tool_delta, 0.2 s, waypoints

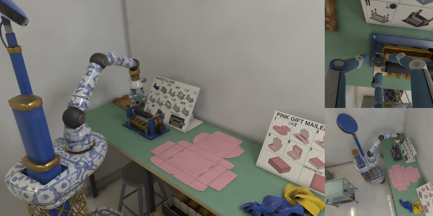R -215 754 1746, -1 100 0, 35 0 -94, 49, tips 0 -33 147, 28 16 147, -28 16 146. Base. Camera 915, -2 43 90, 100 6 0

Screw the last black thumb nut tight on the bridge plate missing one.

R492507472500500500520t500490500i509505500m491506500 B500500500
